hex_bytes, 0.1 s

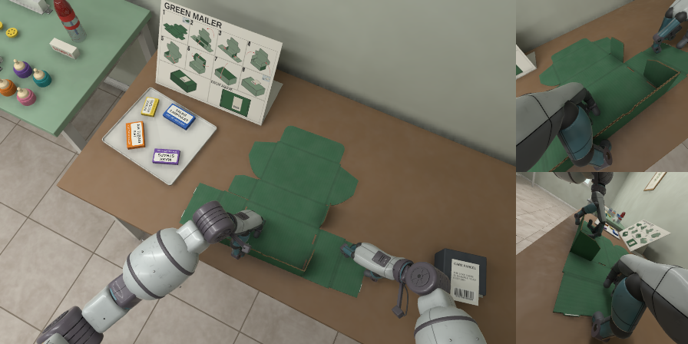R 299 1244 239, -11 99 10, -73 -15 67, 37, tips 23 18 142, 23 97 144, 8 54 93. L -23 1238 294, 1 93 -36, -55 -30 -78, 37, tips 22 -19 142, 23 -98 143, 9 -54 93. Base. Camera 1260, 0 92 40, 100 0 0

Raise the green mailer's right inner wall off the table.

81381B7E3800800800B26800800800800800800800800800800800800800800800A50800800800800800800800800800800800800
